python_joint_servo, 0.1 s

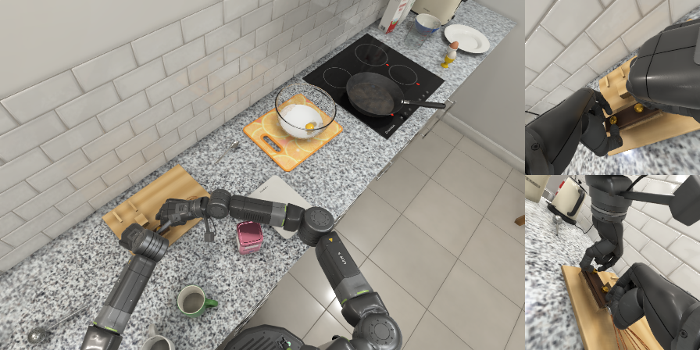R joints 81 20 -78 68 97 -30 -23, 643 51 58, 25 39 -89, 48 75 46, 0, tips 21 44 80, 18 44 123, 6 43 74, -10 40 66, -22 39 60. L joints 92 25 -88 79 54 -80 74, 630 132 47, 0 0 -100, -95 -31 0, 11, tips 18 -28 106, 17 -65 108, 6 -43 74, -10 -40 65, -22 -40 58. Torso joints 272. Base. Camera 195 91 1046, 37 -37 -85, -58 -81 10
right.servo_j([1.407, 0.348, -1.363, 1.181, 1.693, -0.521, -0.403])
right.gripper.move(0.000)
right.move_thumb(0.021, 0.044, 0.080)
right.move_index(0.018, 0.044, 0.123)
right.move_middle(0.006, 0.043, 0.074)
right.move_ring(-0.010, 0.040, 0.066)
right.move_little(-0.022, 0.039, 0.060)
left.servo_j([1.612, 0.444, -1.540, 1.380, 0.938, -1.394, 1.296])
left.gripper.move(0.011)
left.move_thumb(0.018, -0.028, 0.106)
left.move_index(0.017, -0.065, 0.108)
left.move_middle(0.006, -0.043, 0.074)
left.move_ring(-0.010, -0.040, 0.065)
left.move_little(-0.022, -0.040, 0.058)
torso.move(0.272)
base.move(0.000, 0.000, 0.000)

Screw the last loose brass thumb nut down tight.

right.servo_j([1.392, 0.342, -1.373, 1.168, 1.691, -0.527, -0.417])
right.move_thumb(0.022, 0.044, 0.080)
right.move_index(0.020, 0.035, 0.118)
right.move_ring(-0.010, 0.040, 0.067)
left.servo_j([1.621, 0.266, -1.553, 1.183, 0.917, -1.691, 1.706])
left.move_middle(0.006, -0.043, 0.073)
left.move_ring(-0.010, -0.040, 0.066)
left.move_little(-0.021, -0.039, 0.059)
torso.move(0.271)
